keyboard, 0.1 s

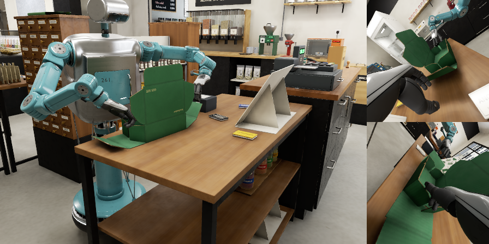R -247 377 1089, 14 98 -14, 86 -5 51, 0, tips 65 95 79, 23 70 99, 5 72 105. L 73 330 1431, -7 97 -21, 29 23 93, 42, tips 15 -19 125, 21 -75 125, 4 -75 125. Base. Camera 425, 0 30 95, 100 0 0

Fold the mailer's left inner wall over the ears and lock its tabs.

L> a5 f5 s6 k1
